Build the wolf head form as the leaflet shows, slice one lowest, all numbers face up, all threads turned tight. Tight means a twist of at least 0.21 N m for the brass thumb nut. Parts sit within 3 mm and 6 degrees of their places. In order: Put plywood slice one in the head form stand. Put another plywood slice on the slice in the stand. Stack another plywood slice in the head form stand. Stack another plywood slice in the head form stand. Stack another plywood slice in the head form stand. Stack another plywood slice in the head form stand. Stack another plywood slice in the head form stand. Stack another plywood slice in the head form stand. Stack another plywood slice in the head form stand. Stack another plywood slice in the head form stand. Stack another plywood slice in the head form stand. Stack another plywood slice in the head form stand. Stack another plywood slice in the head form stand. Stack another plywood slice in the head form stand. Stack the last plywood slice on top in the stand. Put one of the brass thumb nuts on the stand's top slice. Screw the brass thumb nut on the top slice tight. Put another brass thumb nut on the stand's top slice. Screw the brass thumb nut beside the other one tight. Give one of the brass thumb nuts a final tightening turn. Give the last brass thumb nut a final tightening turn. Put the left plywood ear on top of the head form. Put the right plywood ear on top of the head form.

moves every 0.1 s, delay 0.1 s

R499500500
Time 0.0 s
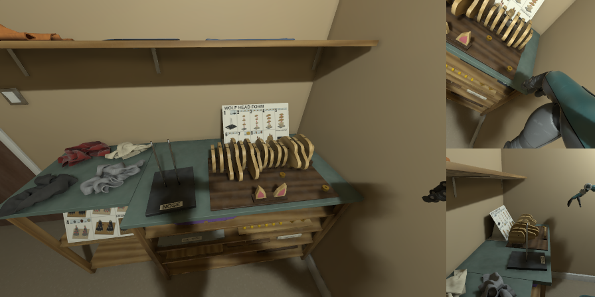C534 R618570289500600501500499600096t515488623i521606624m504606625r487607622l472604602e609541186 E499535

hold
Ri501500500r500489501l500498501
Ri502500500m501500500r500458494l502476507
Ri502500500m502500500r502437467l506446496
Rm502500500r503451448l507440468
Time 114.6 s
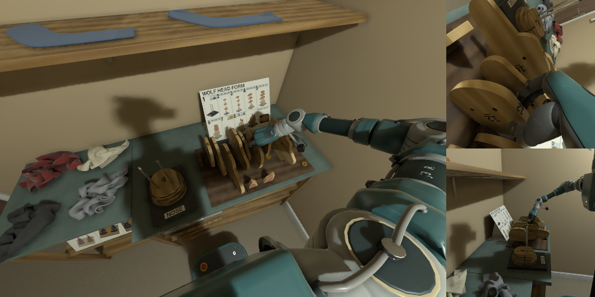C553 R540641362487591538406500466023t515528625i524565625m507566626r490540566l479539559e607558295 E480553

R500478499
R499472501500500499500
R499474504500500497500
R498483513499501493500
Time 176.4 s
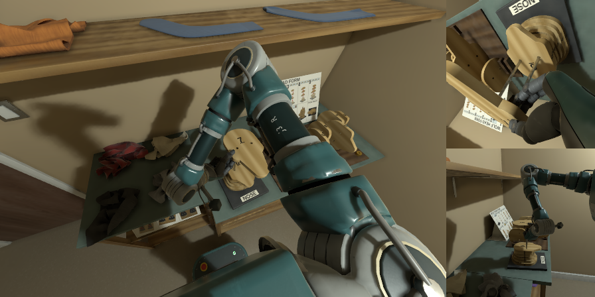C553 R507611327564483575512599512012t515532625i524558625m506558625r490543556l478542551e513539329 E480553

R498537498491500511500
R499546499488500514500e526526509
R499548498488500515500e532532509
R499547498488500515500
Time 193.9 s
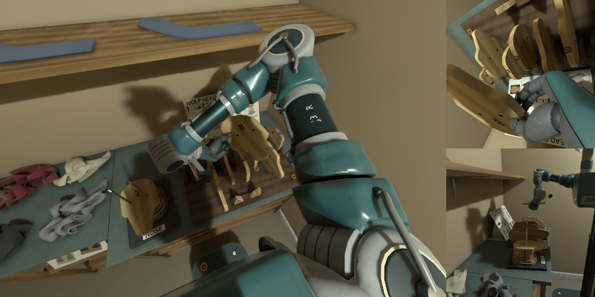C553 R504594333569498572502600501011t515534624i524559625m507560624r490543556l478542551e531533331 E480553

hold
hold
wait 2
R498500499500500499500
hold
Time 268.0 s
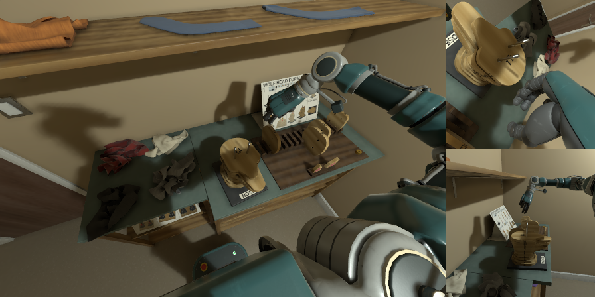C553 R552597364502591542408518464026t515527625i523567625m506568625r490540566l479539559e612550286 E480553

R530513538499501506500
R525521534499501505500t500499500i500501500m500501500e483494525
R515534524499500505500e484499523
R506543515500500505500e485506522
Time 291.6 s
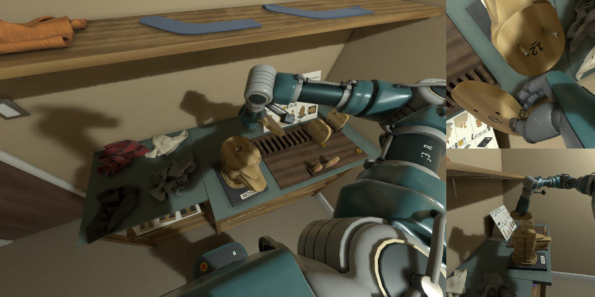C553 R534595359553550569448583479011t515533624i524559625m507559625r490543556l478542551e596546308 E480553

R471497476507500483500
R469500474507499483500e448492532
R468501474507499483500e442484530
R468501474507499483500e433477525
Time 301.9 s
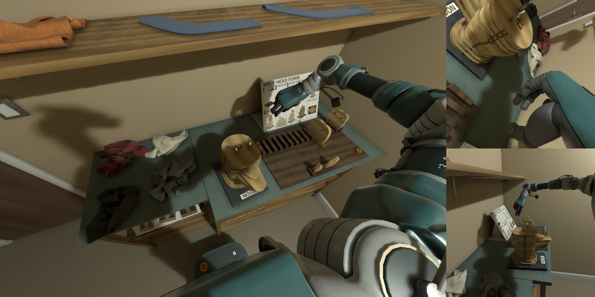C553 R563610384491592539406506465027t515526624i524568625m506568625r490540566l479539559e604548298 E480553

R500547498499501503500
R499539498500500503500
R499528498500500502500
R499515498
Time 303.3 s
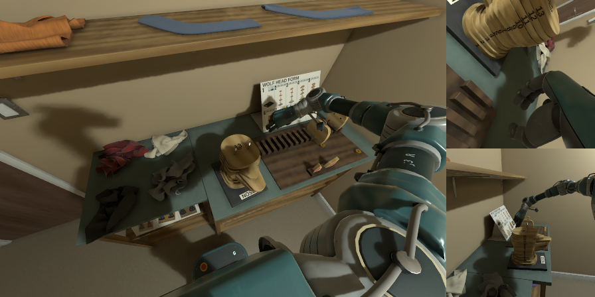C553 R564634384487592538406500466028t515525624i524568625m506568625r490540566l479539559e601556304 E480553

B496472500
B496467500
B496463499
B495460499
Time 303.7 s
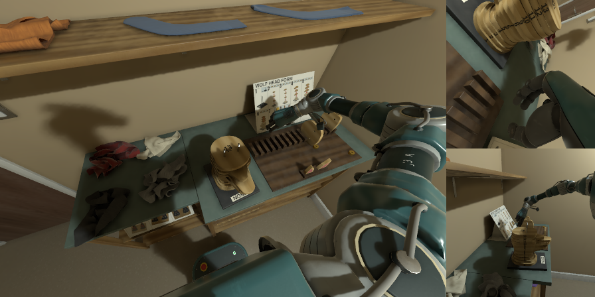C553 R564634384486592538406500466028t515525624i524568625m506568625r490540566l479539559e600556304 E480553

B494458500
B494456500
B494454500
B494453500
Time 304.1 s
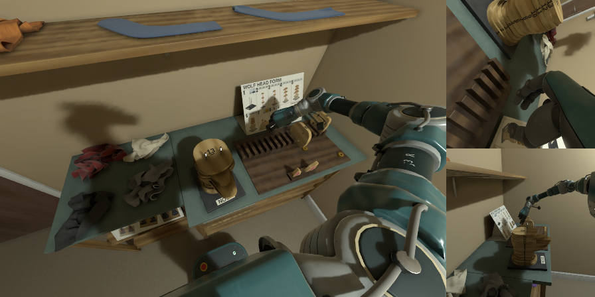C553 R564634384486592538406500466028t515525624i524568625m506568625r490540566l479539559e600556304 E480553

B494454500
B494455499
B494457499
B494460500
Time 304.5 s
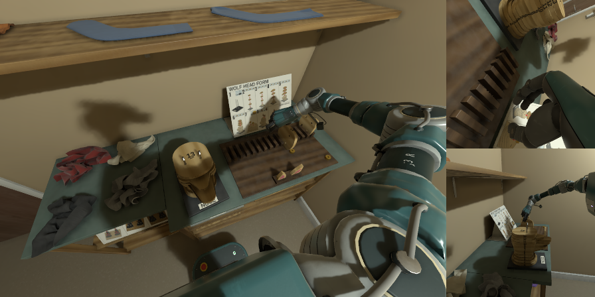C553 R564634384486592538406500466028t515525624i524568625m506568625r490540566l479539559e599556304 E480553

B495463500
B496466500
B497471500
R499499499 B497476500
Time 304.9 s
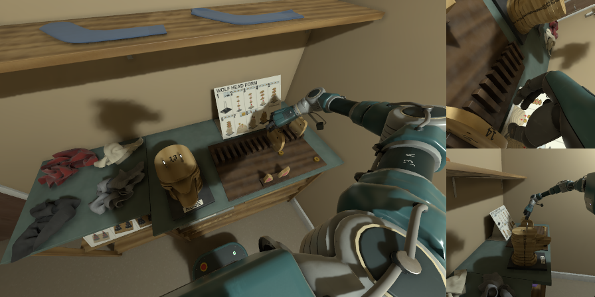C553 R563634384486592538406500466028t515525624i524568625m506568625r490540566l479539559e601556304 E480553

B497481500
B498487500
B499493500
hold
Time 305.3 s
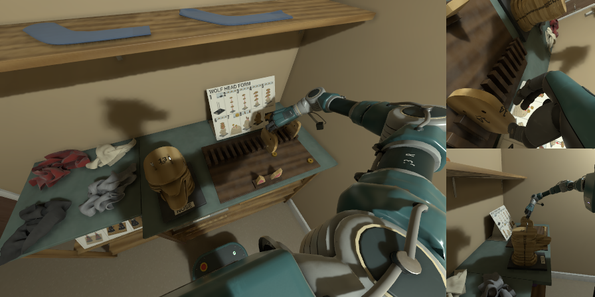C553 R563634384486592538406500466028t515525624i524568625m506568625r490540566l479539559e600556304 E480553

hold
hold
hold
hold
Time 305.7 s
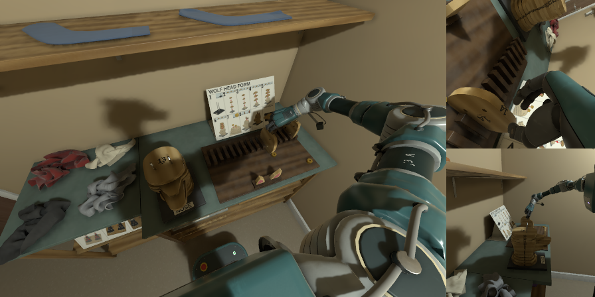C553 R564634384486592538406500466028t515525624i524568625m506568625r490540566l479539559e600556304 E480553

R498507498
R495514498501500500500e496512504
R496519499e495516503
R499519499t500502500i500497500m500498500e494515504
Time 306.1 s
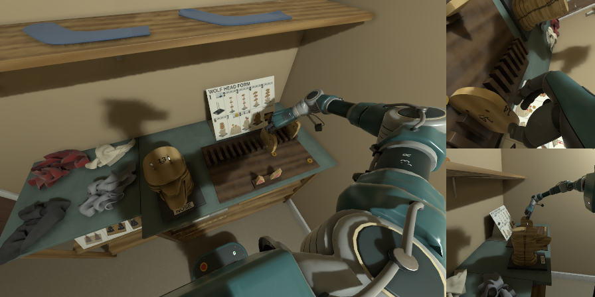C553 R563637384486591538406500466028t515525624i524568625m506568625r490540566l479539559e599558304 E480553

R500512498t500504500i500495500m500495500e496512503
R499504498i500495500
R499500498t500504500i500495500m500495500
R499500498t500503500i500495500m500495500
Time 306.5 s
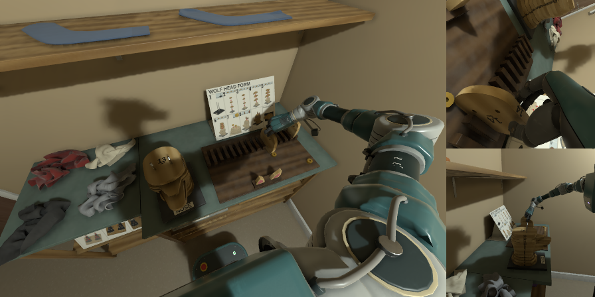C553 R563643384486591538406500466020t515529624i524564625m506564625r490540566l479539559e598562305 E480553

Rt500503500i500495500m500495500
Rt500503500i500494500m500495500
Rt500499500i500500499m500498500
Rt501507498i499496498m500498498r500500499
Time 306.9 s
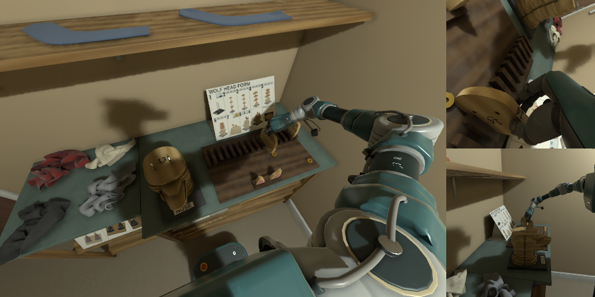C553 R563643384486591538406500466014t515530624i524559626m506559626r490540566l479539559e598562305 E480553

R500498499t502515495i498494497m499495497r500500497l501500498
R499489499t502521493i498491497m499492496
R499477498t502519494i498490497r500500497l501500497
R499468497r500500497
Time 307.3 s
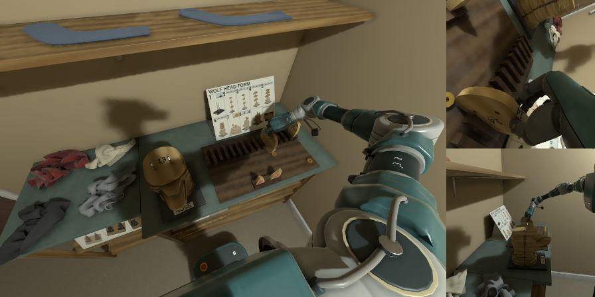C553 R563642384486591538406500466011t515532624i524559625m506558625r490540564l479539558e598562304 E480553

R497465496501499499500r500500497l501500498
R490467492503499494500r500500497l500500498
R484471487505499488500r500500497l500500498
R479473482506499484500
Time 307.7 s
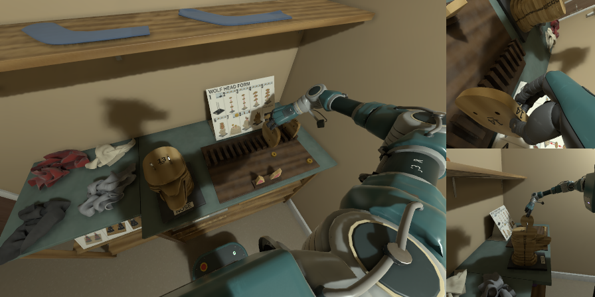C553 R561629383489591540406504465011t515533624i524559625m506558625r490540560l479539555e602557300 E480553

R477474481507499483500r500501498l500501498
R476475481507500482500
R476475481507500482500
R477475481507499482500r499501499l500501499
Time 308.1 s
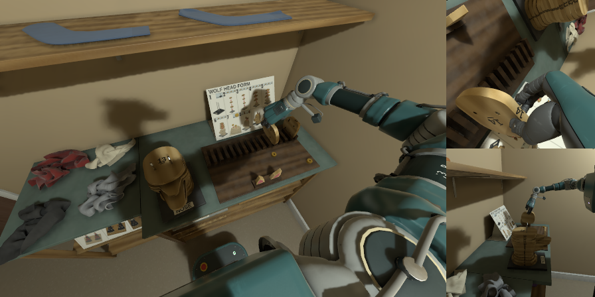C553 R553618376511587549411530466011t515533624i524559625m506558625r490541558l479540553e607552295 E480553

R477475481508499482500
R477475481508499482500
R477475481508499482500t501517494r500501499l500501499
R477476481507500482500
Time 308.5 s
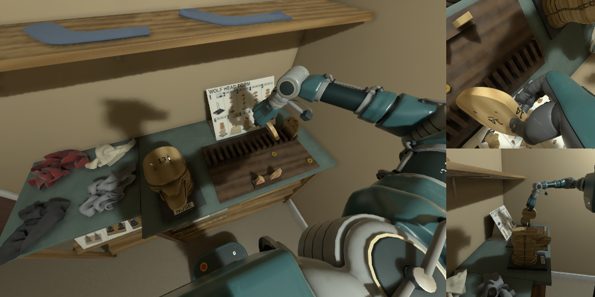C553 R544607369532575558423556470011t515533624i524559625m506558625r490541557l478541552e605550297 E480553

R477477480507500482500
R476480480508499482500e476489525
R474484478508499482500e473488527
R472488477508500482500e464489531
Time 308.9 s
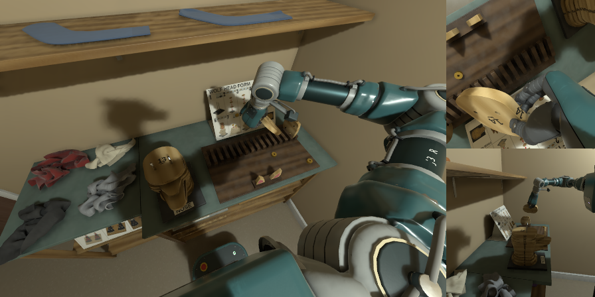C553 R535597362549557566441577477011t515533624i524559625m506558625r490542556l478542551e597546307 E480553

R471493475507500482500e459490532
R469498474507499482500e452492532
R468501473507499482500e442488531
R468502472508499482500e435483528
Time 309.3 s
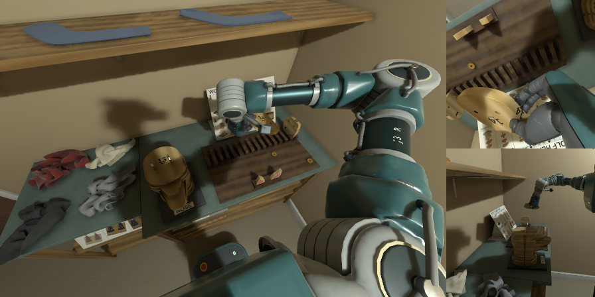C553 R523593352560535572464592485011t515533624i523559625m506558625r490542556l478542551e580541320 E480553

R468501473508499482500e426477521
R469502473507500482500e423477514
R472502475507500483500e425480506
R477501480506500487500e438484500
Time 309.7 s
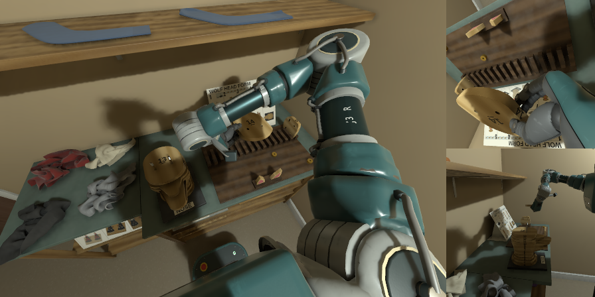C553 R510593341565510575490599496011t515533624i523559625m506558625r490542556l478542551e549533330 E480553

R483501485504500490500e453488496
R492500491e475492496
Re492497498
R500500498500500500500
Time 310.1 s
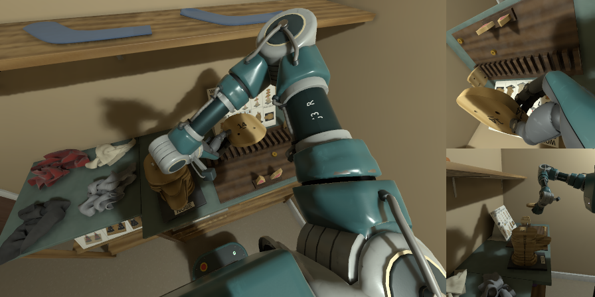C553 R504593335566495575505600502011t515533624i523559625m506558625r490542556l478542551e529527329 E480553

R499500499
B500501500
B501506500
B502515500
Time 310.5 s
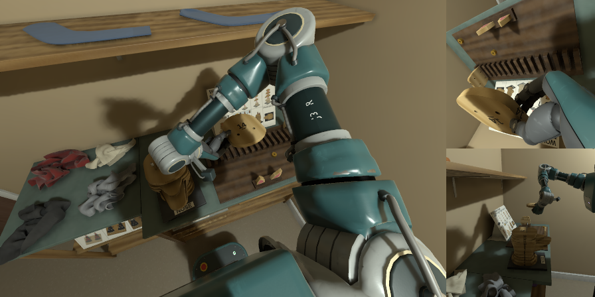C553 R503594335566495575505600502011t515533624i523559625m506558625r490542556l478542551e528527329 E480553

B504526500
B505536500
B507545500
B508553500
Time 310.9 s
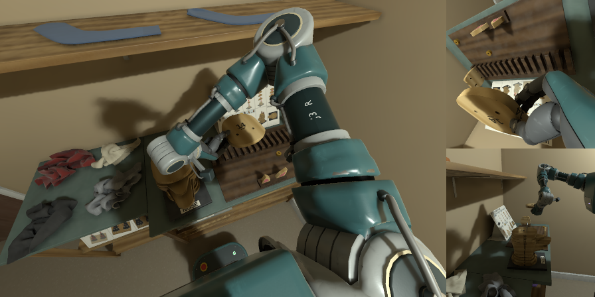C553 R502594335566496575504600502011t515533624i523559625m506558625r490542556l478542551e524527328 E480553

B509558500
B509562500
B509563500
B509563500
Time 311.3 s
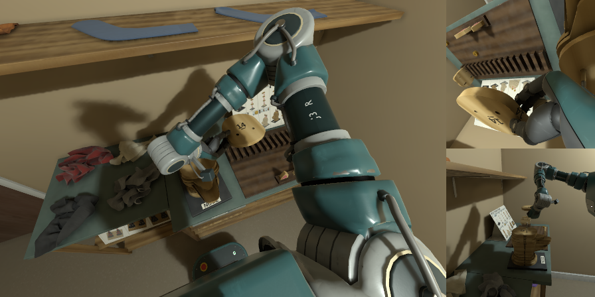C553 R503594335566495575505600502011t515533624i523559625m506558625r490542556l478542551e527527329 E480553

B509560500
B509557500
B508551500
B506543499
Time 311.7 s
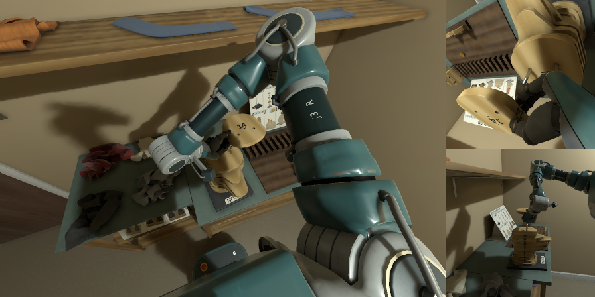C553 R504593335566495575505600502011t515533624i523559625m506558625r490542556l478542551e529527329 E480553

B505534499
B504525500
B502515500
hold
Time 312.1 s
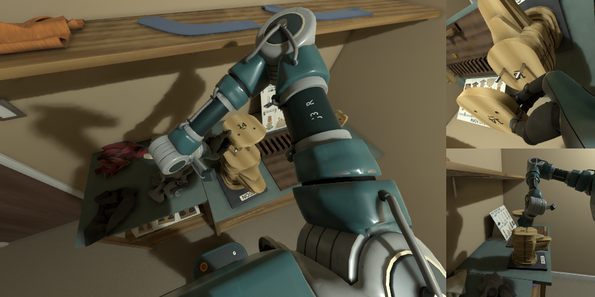C553 R504593335566495575505600502011t515533624i523559625m506558625r490542556l478542551e529527330 E480553

hold
hold
hold
hold
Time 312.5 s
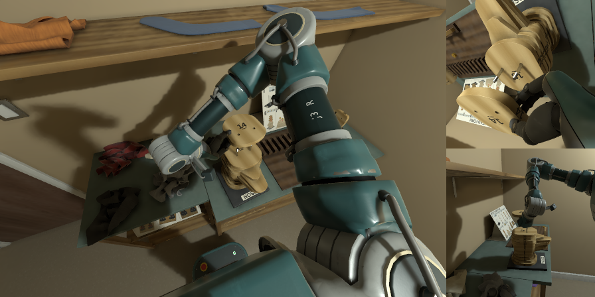C553 R504593335566495575504600502011t515533624i523559625m506558625r490542556l478542551e528527329 E480553

hold
Rt500517494r500501500
hold
hold
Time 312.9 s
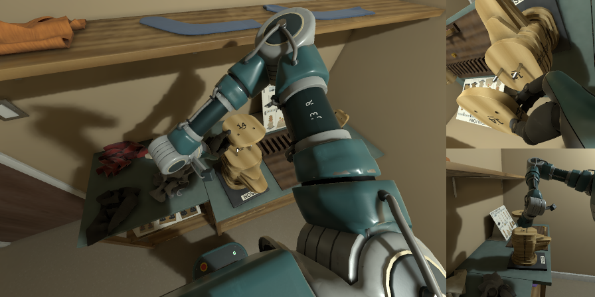C553 R503594335566495575505600502011t514533624i523559625m506558625r490542556l478542551e528527329 E480553

R500510498499501501500e497500500
R501520498499502503500e493500499
R501522498499501503500e495504501
R501520499499501503500e498508502
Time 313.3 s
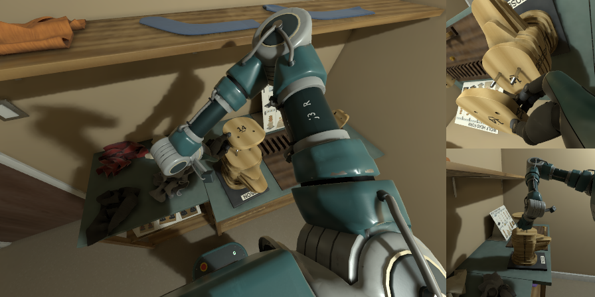C553 R504598335567498574503600501011t514533624i523558625m506558625r490543556l478542551e526527329 E480553

R501517499e499511503
R500513499
R499507498
hold
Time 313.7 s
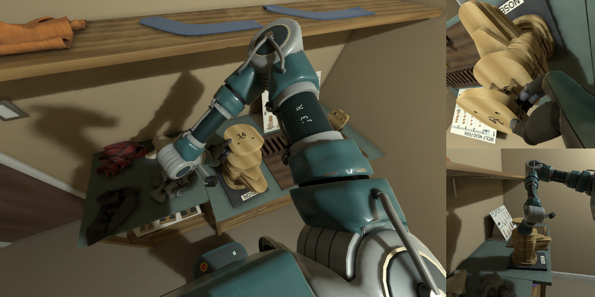C553 R504606335568500574500600500011t514533624i523558625m506558625r490543556l478542551e525532330 E480553

hold
hold
R500501498500500501500
R500503498
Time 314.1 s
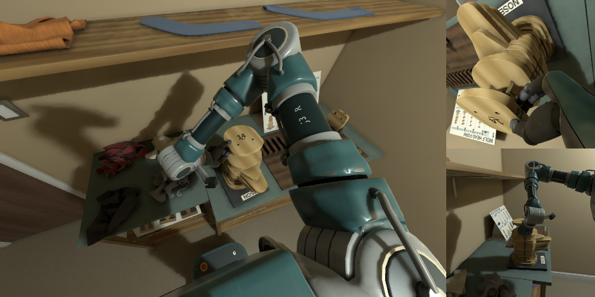C553 R504607335567500574500600500011t514533624i523558625m506558625r490543556l478542551e525532330 E480553

R500505498501500501500
R499507498
R499505498
hold
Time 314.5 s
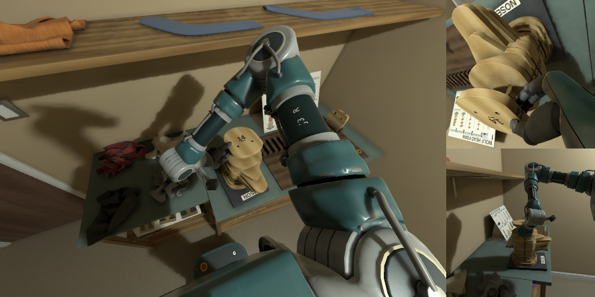C553 R504609335567501574498600501011t514533624i523558625m506558625r490543556l478542551e525534330 E480553

hold
hold
R499499499
R499500499500500501500
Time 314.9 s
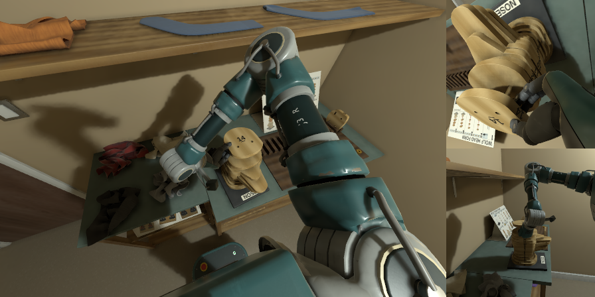C553 R504609335567501574498600501011t514533624i523558625m506558625r490543556l478542551e525534330 E480553

R499504499499500507500
R499508499498500514500
R500506499498500516500
R500502498498500514500
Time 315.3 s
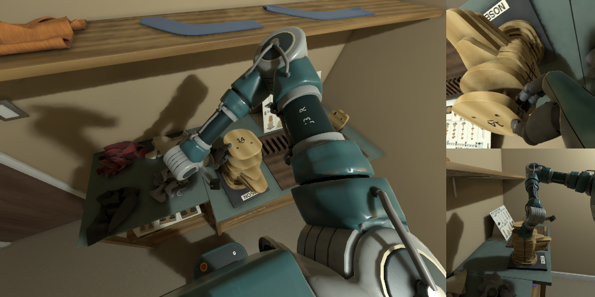C553 R504612335567512574484599499011t512533623i523558625m506560625r490543556l478542551e529534331 E480553

R498500498498500511500t504517494
R498501498498500508500t504513496i499493497m500493497
R497501498497500506500t501504499i500498499m500497499
R496501497495500505500t500499500i500501500m500500499
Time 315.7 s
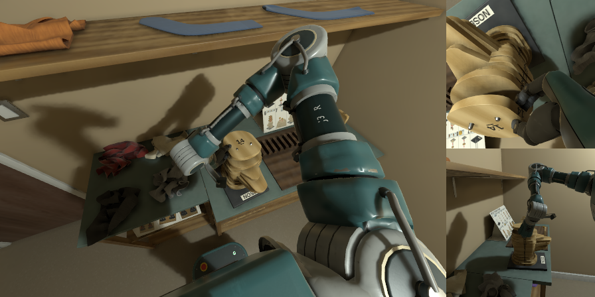C553 R504613335564523573471596496011t512533623i523557625m506560626r490543556l478542551e538533331 E480553

R497500497495500505500t500499500i500502500m499501499
R497500498495500504500t500499500i500502500m500501499
R498500498495500504500t500498500i500503500m500502500
R498500498496500504500
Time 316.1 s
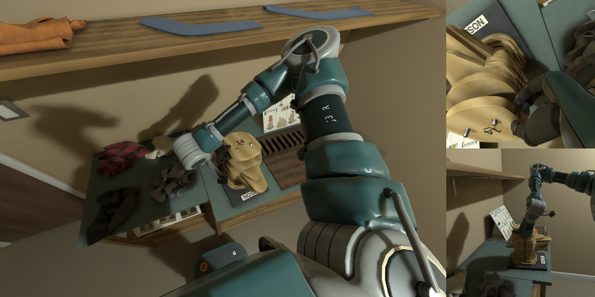C553 R503614334562533571464592488016t512530624i524560625m506563625r490543556l478542551e543533331 E480553

R498500498496500504500
R497500498495500504500t500501500
R497500499495500504500
R497500499495500504500
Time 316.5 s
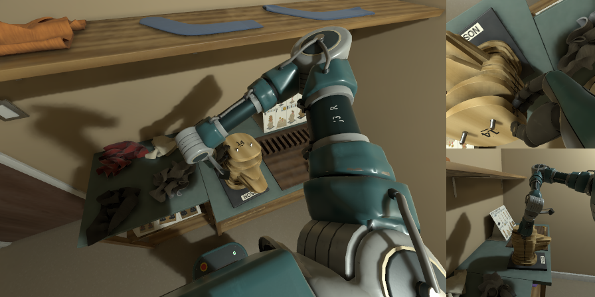C553 R502614334560542568458589482019t512530624i524562625m506564626r490543556l478542551e547534331 E480553

R497500498495500505500
R498500498496500505500
R498500498495500504500e510497497
R498500498495500504500t503499501i500501500m500499500r500497510l501497509
